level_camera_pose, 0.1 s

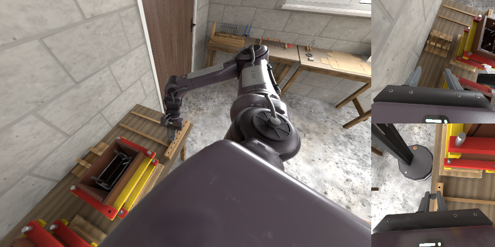R -75 585 343, -10 93 -36, -96 0 27, 17. L -674 394 6, 8 87 49, 99 0 -17, 60. Base. Camera 809, 0 80 60, 100 0 0
R481646336490593464404500527017 L332598251508587549599500483060 B500500500

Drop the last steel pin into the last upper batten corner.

R478637324493592463402500519000 L331598252508587549599500483060
